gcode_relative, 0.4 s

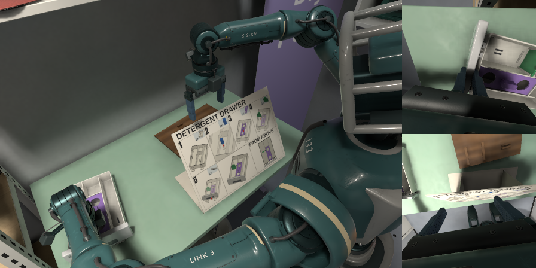R 433 78 322, 0 0 -100, 0 -100 0, 110. L 460 518 64, 0 1 -100, 96 -28 0, 15. Base. Camera 8 482 761, 55 -48 -69, -69 -72 -5

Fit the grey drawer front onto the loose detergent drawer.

T2 G91 G1 X0.0 Y0.0 Z0.0 A0.0 B0.0 C0.0 S33.5
